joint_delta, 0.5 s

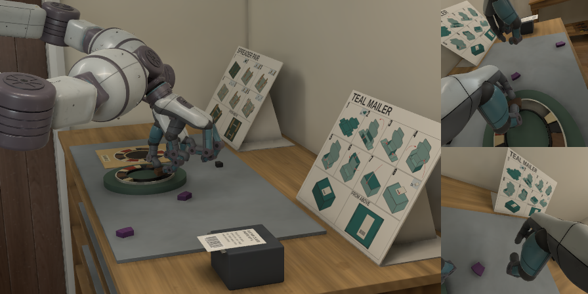R joints 80 36 -80 103 36 -91 89, 734 -105 1013, 1 0 -100, 91 -41 1, 14, tips 24 34 133, 26 82 136, 9 54 93. L joints 88 43 -98 96 90 -44 5, 663 71 941, -24 -5 -97, -65 75 12, 7, tips 25 -37 133, 27 -74 136, 9 -55 81. Torso joints 554. Base. Camera 610 -1756 1506, 11 96 -27, 99 -12 -2

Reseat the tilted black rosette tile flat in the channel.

R499500500501499500501500t500500500i500500500m499501500 L497498499501494504505493t500497499i500503498m500500500 B500500500
